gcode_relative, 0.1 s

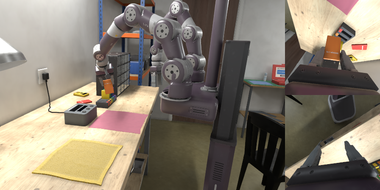R 300 -252 282, -9 1 -100, 13 99 0, 76. L 520 10 313, 18 -56 -81, 82 54 -19, 51. Base. Camera -132 966 562, 39 -88 -27, -91 -41 4

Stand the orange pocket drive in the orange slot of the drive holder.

T2 G91 G1 X8.2 Y-2.1 Z-4.4 A0.0 B-5.2 C-3.4 S40.9
